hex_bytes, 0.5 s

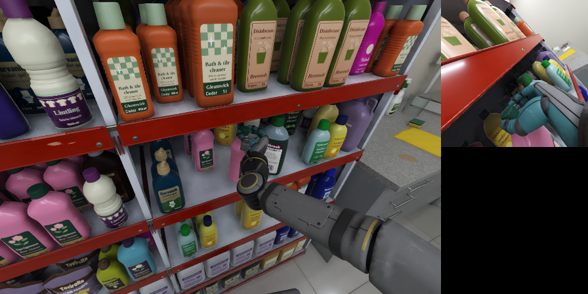R 75 298 481, -49 -3 87, 87 2 49, 25, tips 13 19 105, 20 57 105, 4 57 105. Base. Head -9 37. Camera 1573, 0 60 80, 100 0 0

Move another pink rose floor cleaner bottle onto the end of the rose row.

70C506A0856B80F7E2DFB800800800800800800800800800800800800800800
